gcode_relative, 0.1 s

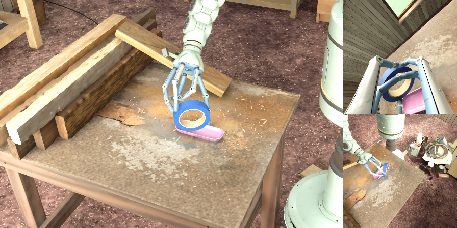R 535 302 136, -3 85 -53, -18 -53 -83, 99, tips 0 -14 190, 14 -4 191, 26 36 192, -64 88 188, 33 11 144. Camera 72 1463 1086, 31 -73 -61, -94 -34 -7

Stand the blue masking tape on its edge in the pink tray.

G91 G1 X1.1 Y-9.5 Z-3.4 A0.5 B2.0 C-3.5 S83.8
